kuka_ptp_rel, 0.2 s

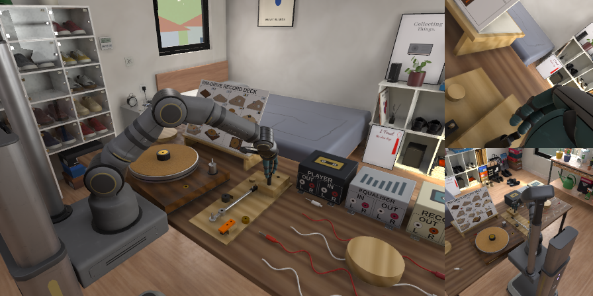R joints 37 40 6 82 37 36 -70, 560 -229 877, 0 0 -100, 98 18 0, 28, tips 13 19 105, 18 60 105, 3 60 105. Torso joints 499. Base. Camera -203 -683 1417, 66 60 -44, 66 -75 -2

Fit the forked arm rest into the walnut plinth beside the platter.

PTP_REL {A1 0.50, A2 1.14, A3 0.61, A4 0.35, A5 0.56, A6 -1.24, A7 -1.26}
GRIP(23.1)
SET_thumb({thumb_x 0.6, thumb_y 6.3, thumb_z -1.0})
SET_index({index_x -0.6, index_y -3.5, index_z -0.6})
